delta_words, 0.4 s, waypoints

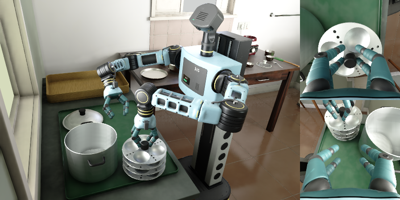R -120 598 937, 34 68 -65, -89 0 -46, 50, tips 19 -33 131, 19 33 131, -19 33 131, -19 -33 131. L 1 631 784, -1 100 0, 99 1 13, 22, tips 19 19 131, 19 -19 131, -19 -20 131, -19 22 131. Base. Camera 767, 2 49 87, 100 -4 0

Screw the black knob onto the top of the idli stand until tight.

R right 0 close 1t500500500i500500500m500500500r500500500 L right 3 down 1 cw 8 open 1t500500500i500500500m500516494r500482494 B500500500
